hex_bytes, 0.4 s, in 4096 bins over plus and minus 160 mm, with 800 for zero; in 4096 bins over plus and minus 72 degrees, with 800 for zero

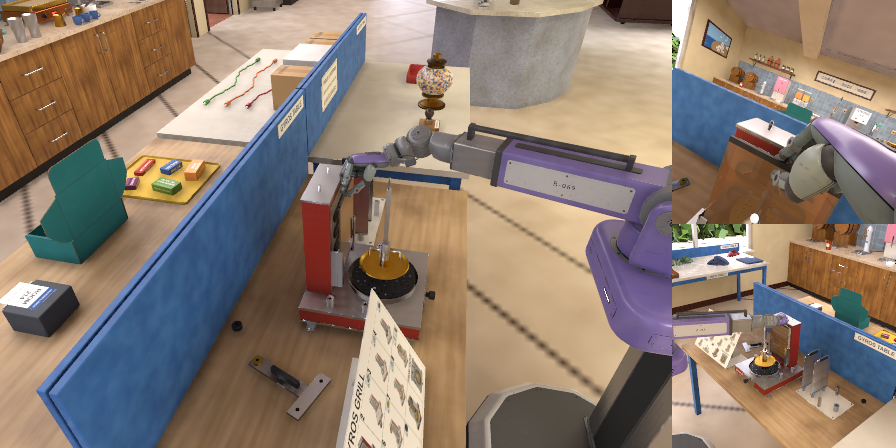R 26 651 1046, -47 83 -29, -88 -45 15, 1, tips 16 39 122, 24 57 122, 6 52 123, -8 29 64, -17 31 56. Base. Camera 1021, 0 59 81, 100 1 0

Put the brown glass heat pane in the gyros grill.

7BF7A68AD7F08037FBFFF7F37FA804800800800800800800800800800800800800800800800
